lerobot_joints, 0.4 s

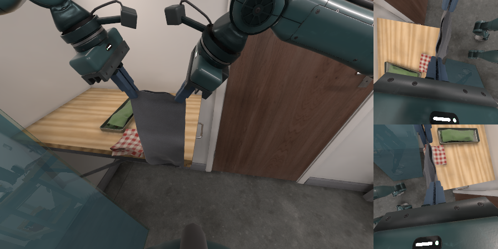R joints 107 28 -75 108 95 -74 -4, 427 28 1103, 32 49 -81, 94 -10 31, 3. L joints 132 49 -104 108 118 -76 -42, 441 147 1105, 26 -31 -92, -95 11 -30, 3. Torso joints 320. Base. Head 2 38. Camera 116 3 1261, 79 3 -61, 4 -100 0
{"right_j1.pos": 106.8, "right_j2.pos": 28.2, "right_j3.pos": -75.3, "right_j4.pos": 108.5, "right_j5.pos": 95.2, "right_j6.pos": -74.1, "right_j7.pos": -3.8, "right_grip.pos": 2, "left_j1.pos": 131.9, "left_j2.pos": 49.0, "left_j3.pos": -104.2, "left_j4.pos": 107.6, "left_j5.pos": 118.1, "left_j6.pos": -75.8, "left_j7.pos": -41.6, "left_grip.pos": 2, "t1.pos": 320.3, "forward.pos": 0.0, "left.pos": 0.0, "turn_left.pos": 0.0, "pan.pos": 2.1, "tilt.pos": 37.9}

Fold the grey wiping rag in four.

{"right_j1.pos": 104.0, "right_j2.pos": 29.3, "right_j3.pos": -76.2, "right_j4.pos": 109.7, "right_j5.pos": 94.0, "right_j6.pos": -72.5, "right_j7.pos": -3.9, "right_grip.pos": 3, "left_j1.pos": 129.6, "left_j2.pos": 49.0, "left_j3.pos": -105.0, "left_j4.pos": 108.8, "left_j5.pos": 116.3, "left_j6.pos": -73.8, "left_j7.pos": -40.3, "left_grip.pos": 3, "t1.pos": 320.3, "forward.pos": 0.0, "left.pos": -0.2, "turn_left.pos": 0.0, "pan.pos": 2.1, "tilt.pos": 37.9}
